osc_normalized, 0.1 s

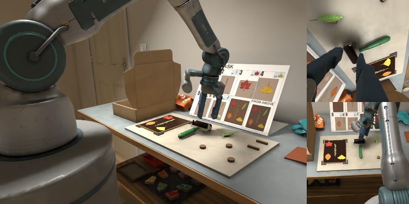R 653 -118 882, 3 23 -97, -55 82 18, 41. Base. Camera -199 -444 1176, 81 54 -25, 54 -84 -6

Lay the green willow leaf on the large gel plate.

[0.018, -0.118, -0.008, 0.015, -0.011, -0.294, 0.09, 0.000, 0.000, 0.000]
